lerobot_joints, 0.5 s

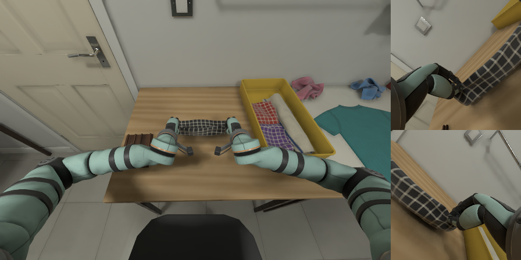R joints 42 47 -58 124 20 -96 108, 499 -136 72, 45 0 -89, 89 -1 45, 0, tips 15 35 103, 19 47 106, 6 45 105. L joints 48 38 -63 120 22 -103 113, 500 78 71, 45 -1 -89, -89 1 -45, 0, tips 14 -40 102, 18 -49 105, 3 -44 103. Torso joints 233. Base. Head 0 46. Camera 144 0 548, 59 0 -81, 0 -100 0
{"right_j1.pos": 41.9, "right_j2.pos": 47.0, "right_j3.pos": -57.5, "right_j4.pos": 124.4, "right_j5.pos": 19.7, "right_j6.pos": -95.7, "right_j7.pos": 107.9, "right_grip.pos": 0, "right_thumb_x.pos": 14.6, "right_thumb_y.pos": 35.0, "right_thumb_z.pos": 103.1, "right_index_x.pos": 18.6, "right_index_y.pos": 46.9, "right_index_z.pos": 105.6, "right_middle_x.pos": 6.0, "right_middle_y.pos": 44.9, "right_middle_z.pos": 104.6, "left_j1.pos": 48.3, "left_j2.pos": 38.2, "left_j3.pos": -63.3, "left_j4.pos": 119.8, "left_j5.pos": 21.9, "left_j6.pos": -103.0, "left_j7.pos": 112.8, "left_grip.pos": 0, "left_thumb_x.pos": 14.2, "left_thumb_y.pos": -40.3, "left_thumb_z.pos": 101.6, "left_index_x.pos": 18.2, "left_index_y.pos": -48.9, "left_index_z.pos": 105.3, "left_middle_x.pos": 2.7, "left_middle_y.pos": -43.8, "left_middle_z.pos": 103.1, "t1.pos": 233.0, "forward.pos": 0.0, "left.pos": 0.0, "turn_left.pos": 0.0, "pan.pos": -0.1, "tilt.pos": 45.9}

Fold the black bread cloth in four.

{"right_j1.pos": 37.7, "right_j2.pos": 46.3, "right_j3.pos": -59.4, "right_j4.pos": 125.5, "right_j5.pos": 16.4, "right_j6.pos": -96.0, "right_j7.pos": 109.0, "right_grip.pos": 0, "right_thumb_x.pos": 16.9, "right_thumb_y.pos": 63.6, "right_thumb_z.pos": 86.7, "right_index_x.pos": 15.5, "right_index_y.pos": 24.0, "right_index_z.pos": 93.5, "right_middle_x.pos": 4.4, "right_middle_y.pos": 34.7, "right_middle_z.pos": 99.1, "left_j1.pos": 44.3, "left_j2.pos": 37.5, "left_j3.pos": -65.4, "left_j4.pos": 120.6, "left_j5.pos": 18.7, "left_j6.pos": -103.4, "left_j7.pos": 114.0, "left_grip.pos": 0, "left_thumb_x.pos": 17.2, "left_thumb_y.pos": -64.5, "left_thumb_z.pos": 86.5, "left_index_x.pos": 16.3, "left_index_y.pos": -27.5, "left_index_z.pos": 95.0, "left_middle_x.pos": 3.7, "left_middle_y.pos": -37.4, "left_middle_z.pos": 100.0, "t1.pos": 233.0, "forward.pos": -0.1, "left.pos": -0.1, "turn_left.pos": 0.0, "pan.pos": -0.1, "tilt.pos": 45.9}
